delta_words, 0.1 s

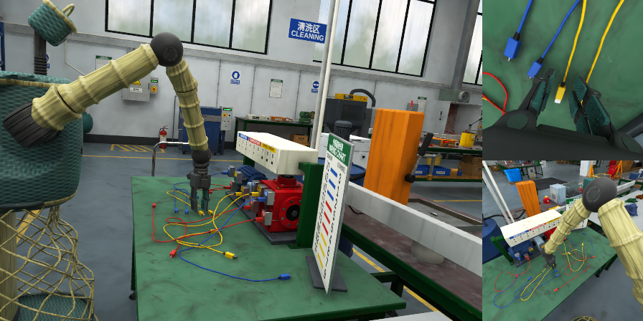R -138 499 1461, 5 100 -8, 86 0 51, 36. Base. Camera 533, 2 18 98, 100 -10 0

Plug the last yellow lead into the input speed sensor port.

R right 1 down 9 ccw 1 B500500500
